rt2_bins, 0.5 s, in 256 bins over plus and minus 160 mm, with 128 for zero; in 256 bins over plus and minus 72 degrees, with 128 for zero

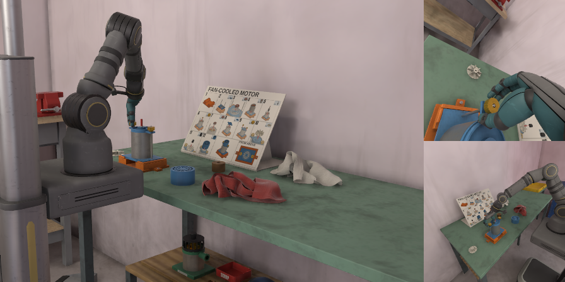R 429 333 152, -1 -5 -100, 52 85 -5, 28, tips 14 19 105, 20 59 105, 6 60 105. Base. Camera -621 -1223 463, 67 72 -20, 73 -68 1

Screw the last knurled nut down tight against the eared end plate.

0 131 127 130 129 128 232 166 128 128 128 128 128 128 128 128 128 128 128 128
